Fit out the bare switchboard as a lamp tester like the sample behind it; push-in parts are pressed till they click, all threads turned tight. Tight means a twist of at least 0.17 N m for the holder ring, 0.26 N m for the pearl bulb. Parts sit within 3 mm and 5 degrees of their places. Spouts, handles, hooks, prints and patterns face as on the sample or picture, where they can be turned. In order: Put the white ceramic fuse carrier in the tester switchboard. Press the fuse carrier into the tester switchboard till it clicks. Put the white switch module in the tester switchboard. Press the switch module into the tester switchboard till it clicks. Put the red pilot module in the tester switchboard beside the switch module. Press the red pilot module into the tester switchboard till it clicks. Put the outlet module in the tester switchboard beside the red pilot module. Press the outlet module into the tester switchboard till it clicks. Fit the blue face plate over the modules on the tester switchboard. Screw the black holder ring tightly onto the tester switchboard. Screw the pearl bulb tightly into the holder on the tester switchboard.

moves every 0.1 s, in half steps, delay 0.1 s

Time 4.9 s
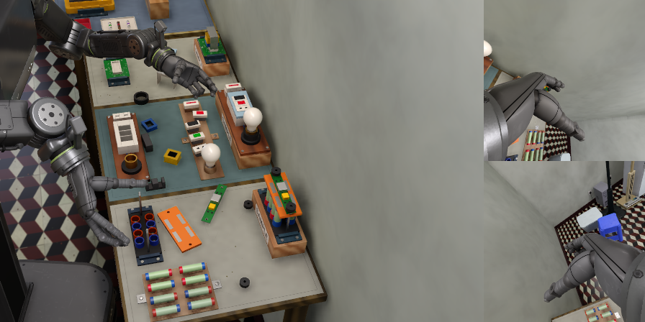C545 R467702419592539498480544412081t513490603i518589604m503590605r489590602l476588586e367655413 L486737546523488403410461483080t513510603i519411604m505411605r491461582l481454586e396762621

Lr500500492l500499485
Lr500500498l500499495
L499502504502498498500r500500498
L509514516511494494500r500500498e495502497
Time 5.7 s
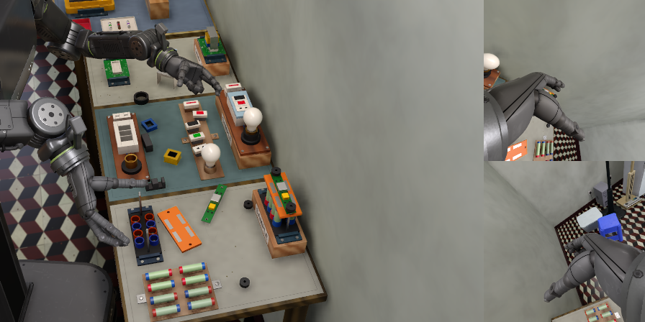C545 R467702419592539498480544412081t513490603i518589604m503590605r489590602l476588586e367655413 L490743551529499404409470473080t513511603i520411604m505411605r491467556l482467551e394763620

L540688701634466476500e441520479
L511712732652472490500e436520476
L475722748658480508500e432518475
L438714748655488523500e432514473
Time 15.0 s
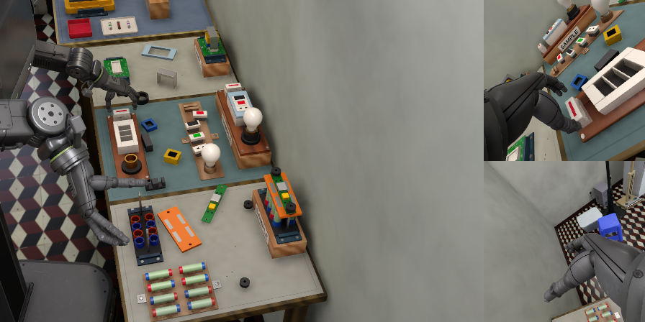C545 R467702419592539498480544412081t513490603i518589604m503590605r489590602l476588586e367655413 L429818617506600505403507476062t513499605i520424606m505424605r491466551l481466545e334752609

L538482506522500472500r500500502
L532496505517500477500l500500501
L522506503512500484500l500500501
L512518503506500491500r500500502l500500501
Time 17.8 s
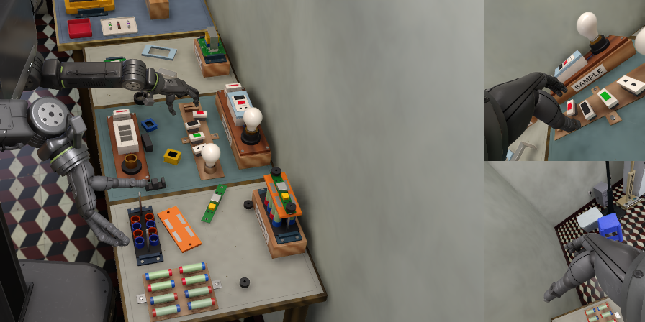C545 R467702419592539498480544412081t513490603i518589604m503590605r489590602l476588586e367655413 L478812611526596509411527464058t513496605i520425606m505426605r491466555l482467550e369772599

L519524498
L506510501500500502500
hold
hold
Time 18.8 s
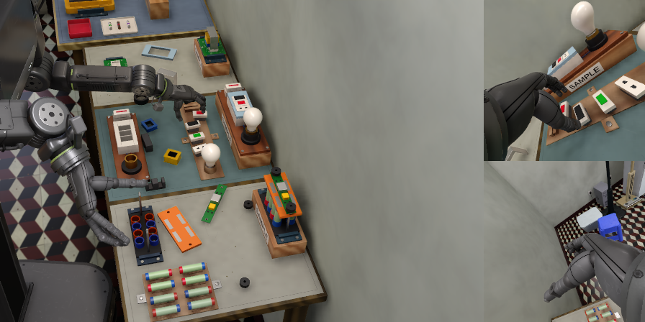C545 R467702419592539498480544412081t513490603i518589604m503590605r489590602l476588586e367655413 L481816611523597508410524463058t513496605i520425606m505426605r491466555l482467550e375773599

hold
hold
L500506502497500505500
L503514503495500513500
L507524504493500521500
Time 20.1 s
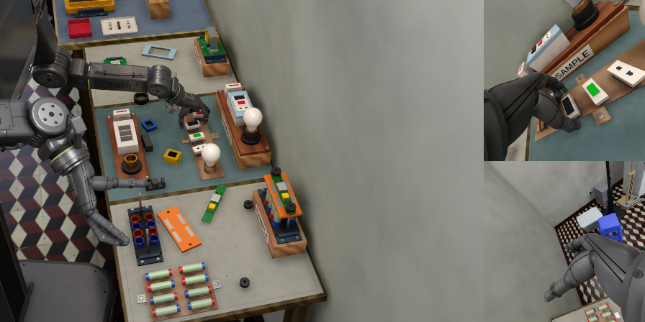C545 R467702419592539498480544412081t513490603i518589604m503590605r489590602l476588586e367655413 L483826611501600500407501463058t513496605i520425606m505426605r491466555l482467550e386772602

hold
L498500500
hold
Lt499497500i500504500m500505500
hold
Li500504500m500505500
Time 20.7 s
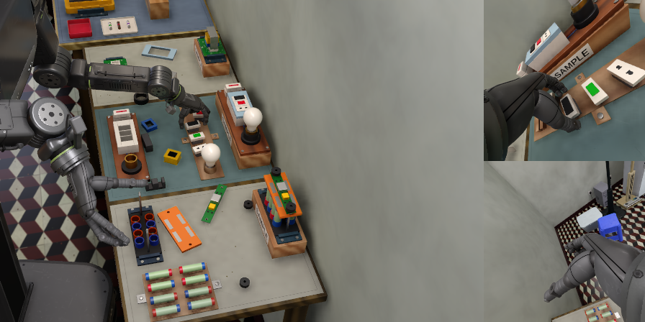C545 R467702419592539498480544412081t513490603i518589604m503590605r489590602l476588586e367655413 L483826611500600500407500462057t513496605i520426606m505426605r491466555l482467550e387772602

Lt500497500i500504500m500505500
Lt500497500i500504500m500505500
Li500504500m500505500
Lt500497500i500505500m500505500
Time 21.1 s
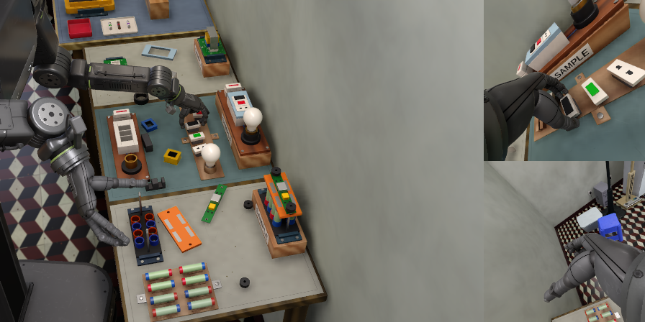C545 R467702419592539498480544412081t513490603i518589604m503590605r489590602l476588586e367655413 L483826611500600500407500462047t512492605i520431606m505433605r491466555l482467550e387772602

Lt500497500i500505500m500505500
Lt500496500i500505500m500505500
Lt500501500i500506500m500499500
Lt500496499i500503499m500502499
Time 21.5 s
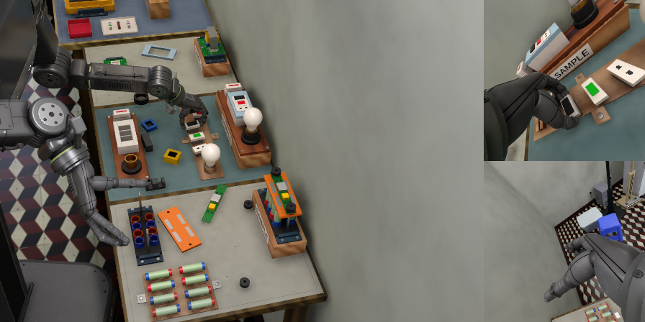C545 R467702419592539498480544412081t513490603i518589604m503590605r489590602l476588586e367655413 L483826611500600500407500462041t513491605i520437606m505437606r491466555l482467550e387772602

Lt501485498i499506499m500507498r500500499l500500498
Lt502473495i499510497m500512496r500500497
Lt502472494i499513497m500513496l501500498
L498488502500500498500t502471493i499515496m500515495l501500498
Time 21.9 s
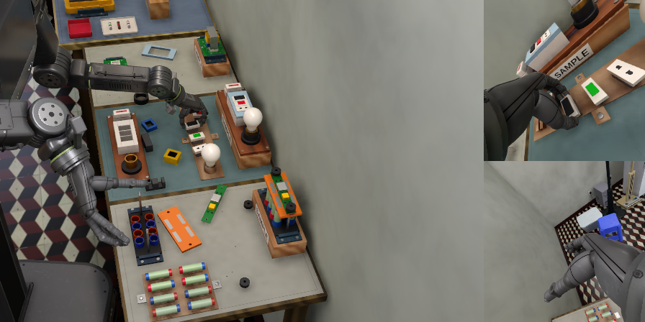C545 R467702419592539498480544412081t513490603i518589604m503590605r489590602l476588586e367655413 L483826611500600500407500462039t513490604i520438605m505438605r491466554l482467549e387772602

L498468502501500496500r500500498
L494438501502502490500r500500498l500500498
L486410497503502486500r500500498l500500498
L459406491507504479500
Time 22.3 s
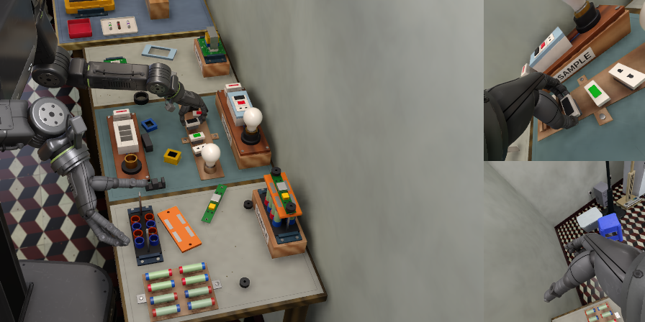C545 R467702419592539498480544412081t513490603i518589604m503590605r489590602l476588586e367655413 L483822611502600501407502463038t512489604i521439605m506438605r491466551l483467547e385772603

L419428485511506470500r500499498l500499498
L384458477514508464500
L363480472514508464500
L355490471509508479500t503472494r500499498l500499499
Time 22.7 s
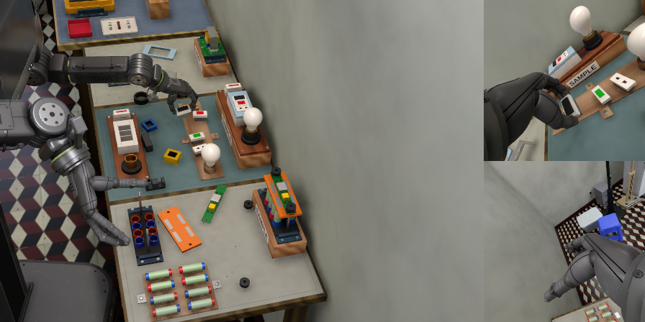C545 R467702419592539498480544412081t513490603i518589604m503590605r489590602l476588586e367655413 L473810609516598506408517466038t512489604i521439605m506438605r492466549l482467544e369771602

L355496471499510504500
L363500472493510525500e394442526
L371506474490510537500e418442539
L388514478490508537500e439450538
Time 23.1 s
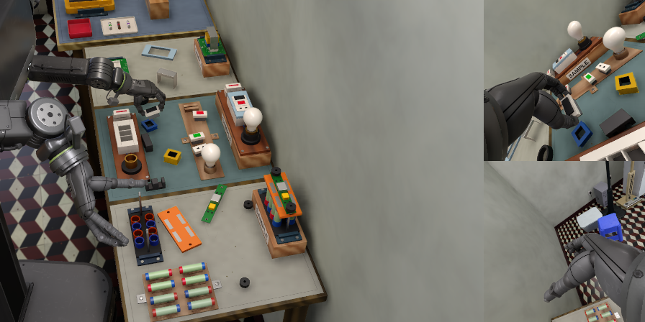C545 R467702419592539498480544412081t513490603i518589604m503590605r489590602l476588586e367655413 L451809604521598507407522471038t513490605i521439605m506439605r492465548l482466544e345764600

L410522482491506533500
L437522488493504523500
L465516492495502515500
hold
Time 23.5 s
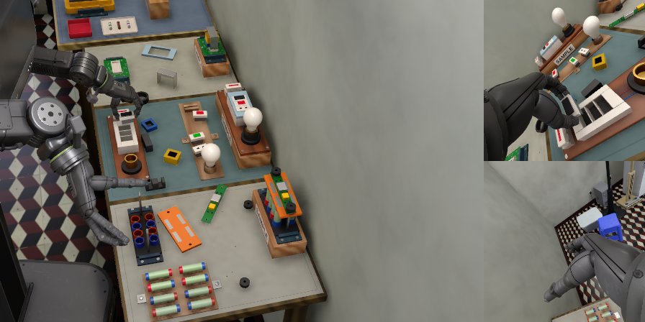C545 R467702419592539498480544412081t513490603i518589604m503590605r489590602l476588586e367655413 L434811601503600501404503474038t513490605i521439605m506439605r492465548l482466543e337757605

hold
hold
Lt503471493i498514497r500499499l500499499
hold
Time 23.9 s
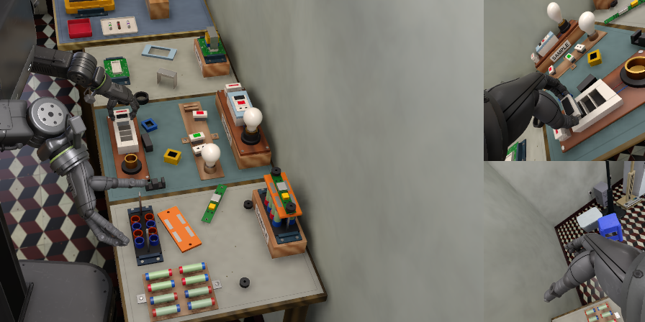C545 R467702419592539498480544412081t513490603i518589604m503590605r489590602l476588586e367655413 L432812600500600500403500474038t513490605i521439605m506439605r492465548l482466543e336757605

L498500502
L500508502
L503520505500502500500
L505530505
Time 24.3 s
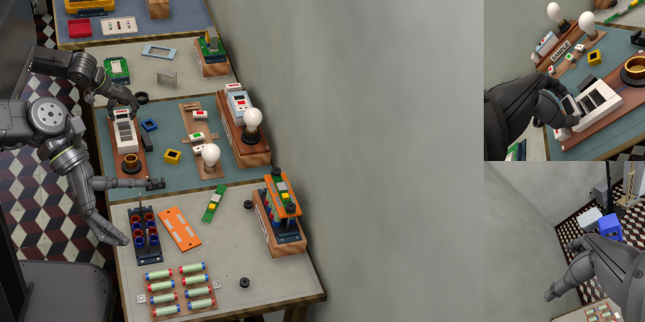C545 R467702419592539498480544412081t513490603i518589604m503590605r489590602l476588586e367655413 L432813600500600500403500474038t513490605i520439605m506439605r492464547l481465543e336756605

L505530505
L502528502
L500524500
L500524500
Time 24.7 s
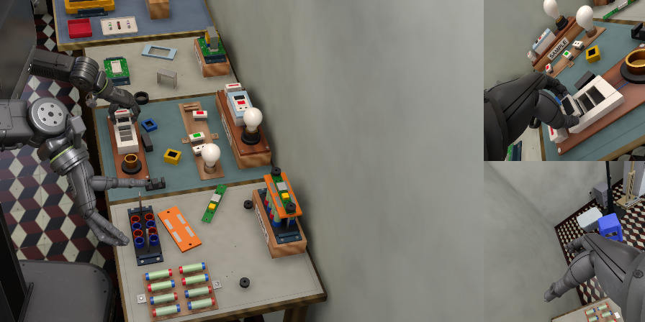C545 R467702419592539498480544412081t513490603i518589604m503590605r489590602l476588586e367655413 L433817601500600500403500475038t513490605i520439605m506439605r492464547l481465543e338758605

L500524502
L500524502
hold
hold
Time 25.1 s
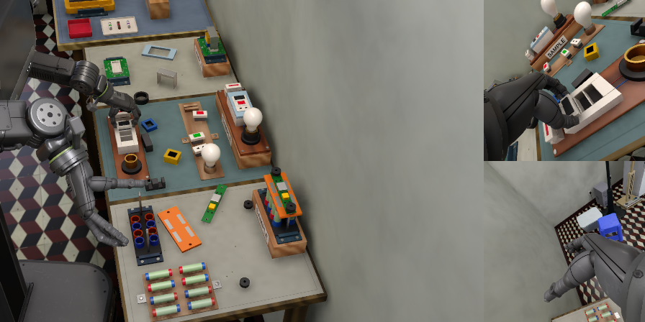C545 R466702419592539498480544412081t513490603i518589604m503590605r489590602l476588586e367655413 L433820601500600500403500475038t513490605i520439605m506439605r492464547l481465543e339758604

hold
L497506503t502478496i499510498m499510497
L497500503t501492499i500503499m500504499
Lt500501500i500499500m500499500
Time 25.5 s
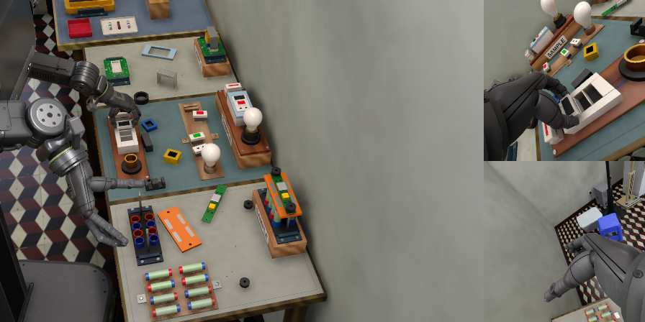C545 R466702419592539498480544412081t513490603i518589604m503590605r489590602l476588586e367655413 L433820600500600500403500475038t513490604i520439605m506439604r492464547l481465543e339758604

Lt500501500i500499500
Lt500502500i500498500m500499500
L498498502t500502500i500498500m500498500
L498480502501500494500t500505500i500493500m500493500r500501501l500501501
L500462502505500487500t499507500i499489500m500487500l501502502
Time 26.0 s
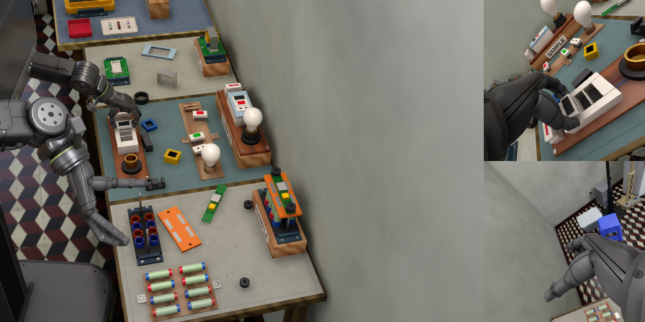C545 R467702419592539498480544412081t513490603i518589604m503590605r489590602l476588586e367655413 L433820601500600500403500475044t514493604i521436605m506437605r492464547l481465543e338758604

L510456502509500475500t499503500m500490500r500502505l501502505
L521462505513500468500r500501504l500501503
L530474504514500466500m499499500
L531486507511500468500t500499500r500500502l500500501e495506466
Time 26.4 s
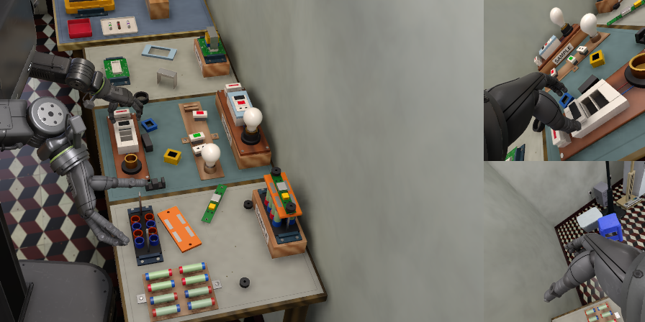C545 R467702419592539498480544412081t513490603i518589604m503590605r489590602l476588586e367655413 L435814601510599504404511475059t513498604i520426605m506425605r492466551l482467546e335757601

L525498506509500475500t500499500e500506480
L518510504506500483500r500500502l501500501e504504491
L510518502r500500502l500500501e507506497
L504526501l500500501e508506502
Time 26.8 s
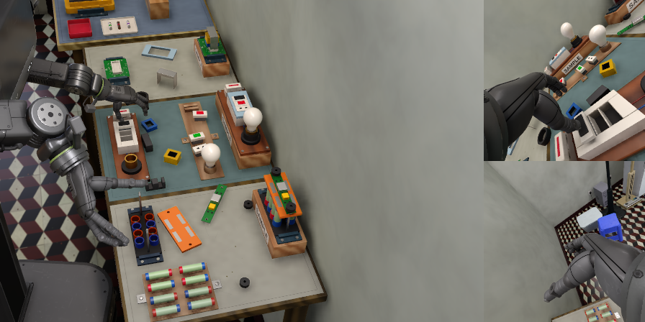C545 R467702419592539498480544412081t513490603i518589604m503590605r489590602l476588586e367655413 L440813602525596510407527476058t513497604i520425605m505425605r492466553l482467547e335758597

L500530502r500500502l500500501e507506504
L499536504l500500501e508506502
L501536506l500500501e507506495
Le505508489
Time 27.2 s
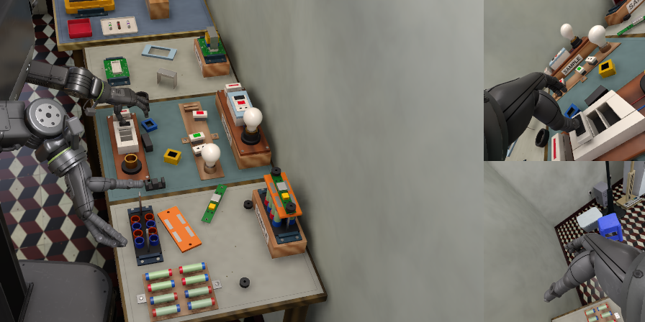C545 R466702418592539498480544412081t513490603i518589604m503590605r489590602l476588586e367655413 L440814601527596510407528477055t512493604i520425605m505425605r492466555l482467548e335758599

L504534509t501506501l501500501
L506532510
Lt502509501
hold
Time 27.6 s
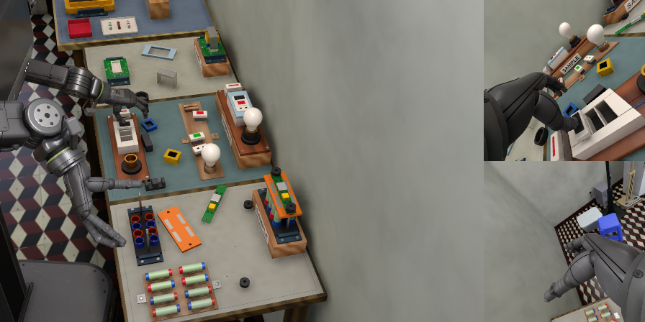C545 R466702418592539498480544412081t513490603i518589604m503590605r489590602l476588586e367655413 L439815601525596509406526477053t512491603i520425605m505425605r492466555l482467549e336758600

L505532507t502511501
L501532504e497506475
L500532502t503512501e497504477
L499534504t504514501e498504481
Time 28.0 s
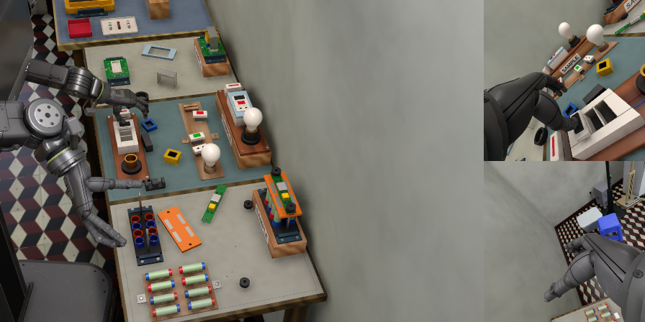C545 R466702418592539498480544412081t513490603i518589604m503590605r489590602l476588586e367655413 L439815601525596509406526477052t511490603i520425605m505425605r492466555l482467550e336758601

Lt505516501e498506479
L503534507t506517501
Lt507519500
Lt508521499
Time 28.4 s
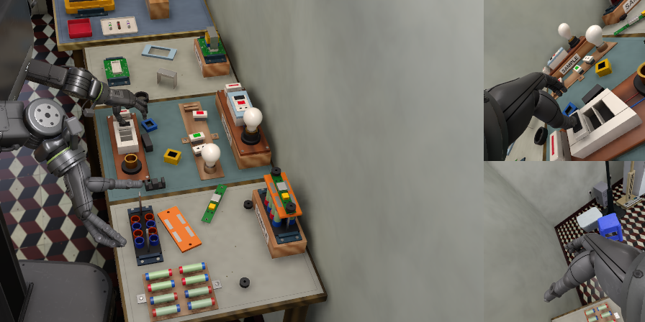C545 R466702418592539498480544412081t513490603i518589604m503590605r489590602l476588586e367655413 L439815600525596510406526477050t509488605i520425605m505425605r492466555l482467550e336757602

Lt509520498
Lt510519498
L501528506
L501512506t511519498
L504490509501500496500t512520497
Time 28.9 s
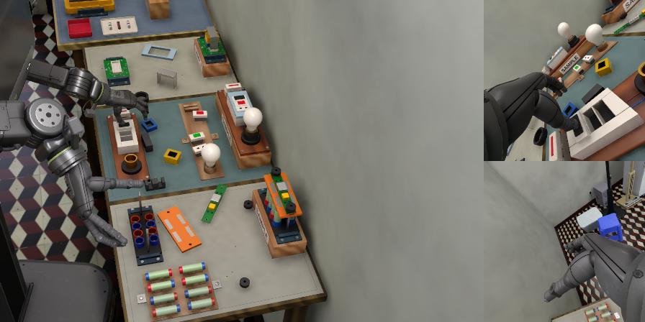C545 R466702418592539498480544412081t513490603i518589604m503590605r489590602l476588586e367655413 L439815600525596510406526477055t509493605i520425605m505425605r492466555l482467550e336757602

L523466515501502496500
L544448524501506496500t509517496
L576450535503508495500t498497500
L598470548505508495500t493487502e588514576
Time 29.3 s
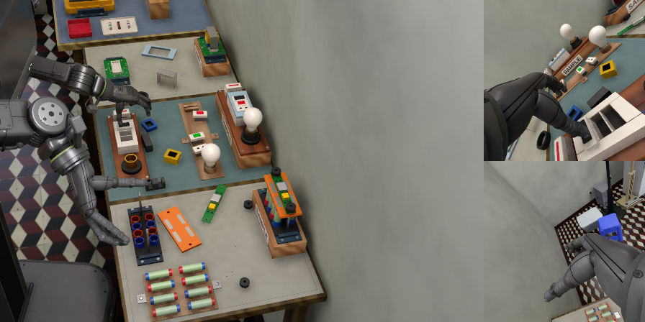C545 R467702419592539498480544412081t513490603i518589604m503590605r489590602l476588586e367655413 L442811603526596510406527478073t521511603i520425605m505425605r492466555l482467550e337757606

L615488556506508493500t492485502e605518572
L622496561506508493500
L624498562506508493500
L624502562507508497500
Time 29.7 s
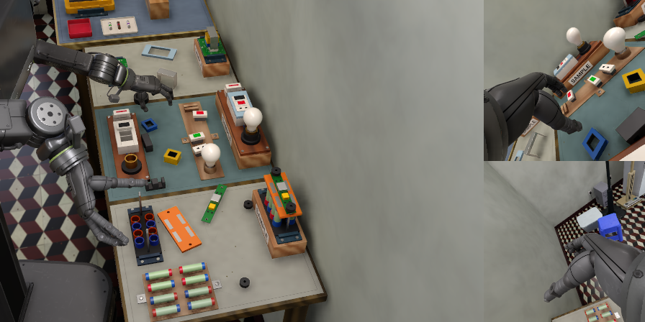C545 R467702419592539498480544412081t513490603i518589604m503590605r489590602l476588586e367655413 L459808611529595511406531484060t513498604i520425605m505425605r492466555l482467550e353760618

L615514556503508503500
L603528551500508508500
L579540540497506512500
L555544530497504514500
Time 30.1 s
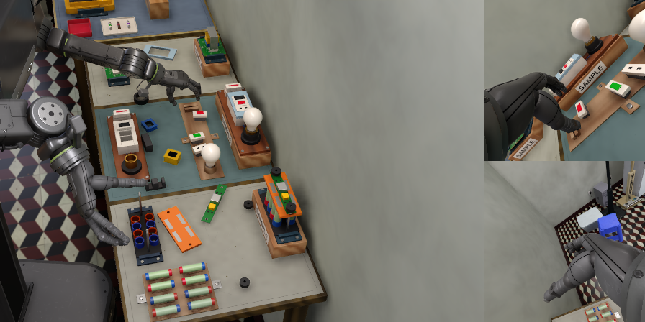C545 R467702419592539498480544412081t513490603i518589604m503590605r489590602l476588586e367655413 L479810620529595512405530489058t513496604i520425605m505425605r492466555l482467550e372760626

L527532516495502511500
L510518508
hold
hold
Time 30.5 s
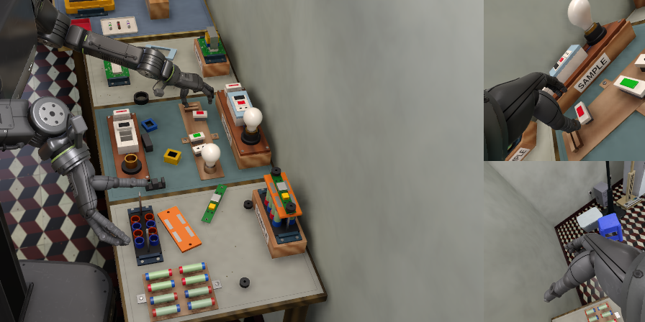C545 R467702419592539498480544412081t513490603i518589604m503590605r489590602l476588586e367655413 L486816624523597509403524490058t513496604i520425605m505425605r492466555l482467550e382758629

hold
hold
hold
L502506500499500506500
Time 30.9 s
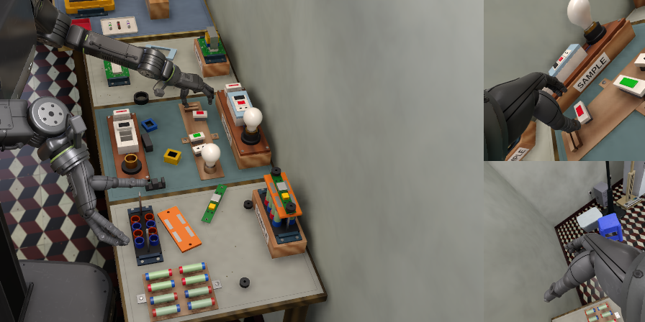C545 R467702419592539498480544412081t513490603i518589604m503590605r489590602l476588586e367655413 L486816624523597509403524490058t513496604i520425605m505425605r492466555l482467550e382758629

L504512501495500511500
L507522504491502521500
L509530504490502527500
L509530504490500527500
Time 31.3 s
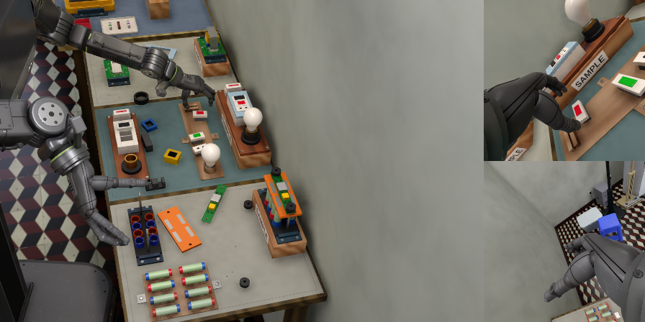C545 R467702419592539498480544412081t513490603i518589604m503590605r489590602l476588586e367655413 L487818624518598507402518489058t513496604i520425605m505425605r492466555l482467550e385757630

L507528504491500525500
L503530503492500519500
L502530502493500513500
L500524502496500507500
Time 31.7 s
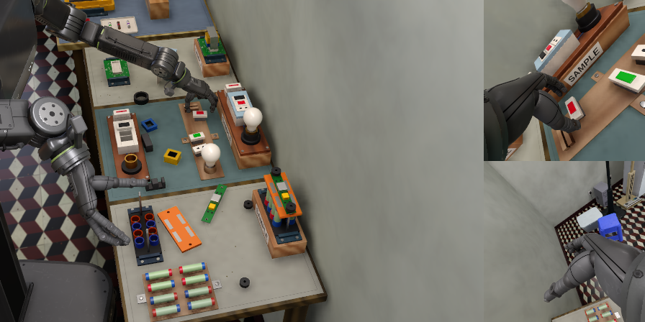C545 R467702419592539498480544412081t513490603i518589604m503590605r489590602l476588586e367655413 L488823624504600502401504489058t513496604i520425605m505425605r492466555l482467550e393755631

hold
L500504500500500502500
hold
hold
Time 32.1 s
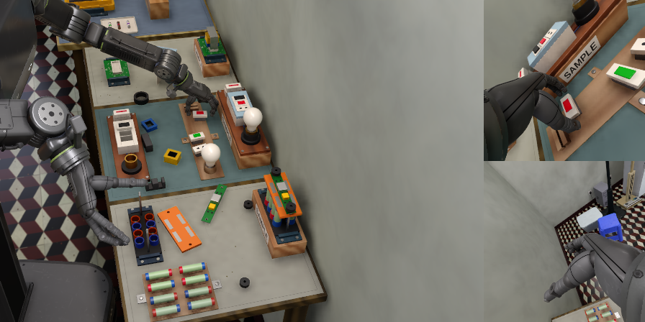C545 R467702419592539498480544412081t513490603i518589604m503590605r489590602l476588586e367655413 L488826624500600500401500489058t513496604i520425605m505425605r492466555l482467550e395755630

hold
Lt500495500i500505500m500505500
hold
Lt500495500i500505500m500505500
Lt500495500i500505500m500505500
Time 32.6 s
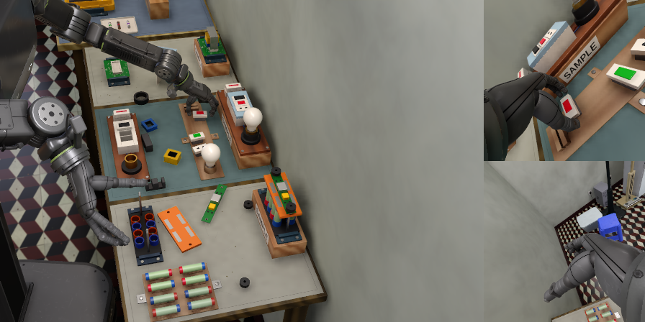C545 R467702419592539498480544412081t513490603i518589604m503590605r489590602l476588586e367655413 L488826624500600500401500489052t513493604i520429605m505429605r492466555l482467550e396755630

Lt500496500i500505500m500505500
Lt500496500i500505500
Lt500496500i500505500m500504500
Lt500501500i500505500m500504500
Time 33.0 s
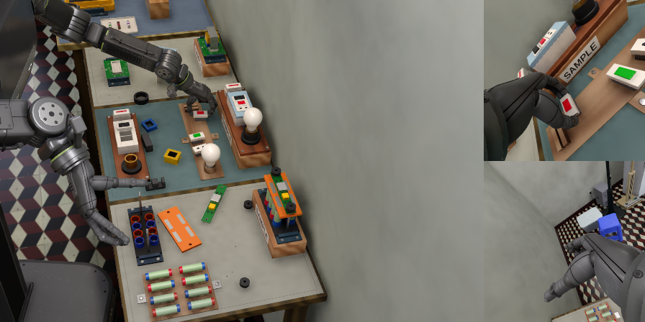C545 R467702419592539498480544412081t513490603i518589604m503590605r489590602l476588586e367655413 L488826624500600500401500489042t513489605i520434605m505434605r492466555l482467550e396755630

Lt500496500i500502500m500501500
Lt501485498i500506499m500505499r500500498l500500499
Lt502473494i499509498m500509497l500500498
Lt502472493i499512498m500511497r500500497
L498488502500500498500t502472493i499515497m500514496l500500498
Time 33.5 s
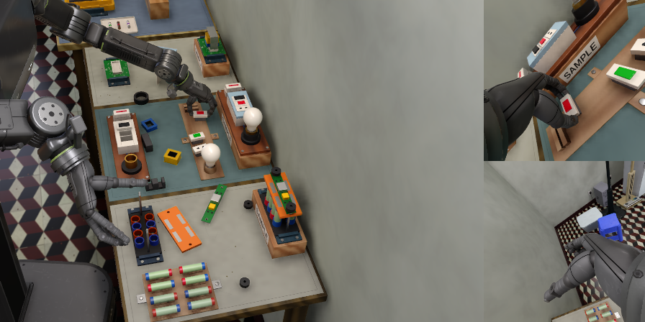C545 R467702419592539498480544412081t513490603i518589604m503590605r489590602l476588586e367655413 L488826624500600500401500489039t513487604i520436605m505435605r492466554l482467549e395755630

L498470500501500496500r500500498l501500498
L494440499504498491500r500500498
L489412495505498487500i498515497r500500498l500500498
L465408484506496481500
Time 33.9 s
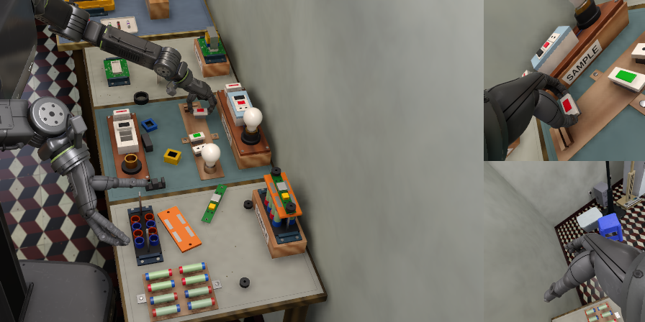C545 R467702419592539498480544412081t513490603i518589604m503590605r489590602l476588586e367655413 L488822624502600501401502489038t513487605i521436605m506436605r492466552l483467546e394754632

L432428463508494473500r500500498l500500498
L399456445509492467500
L379478435510492465500e347532452
L371488435508490473500r500499498l500499499e348528436
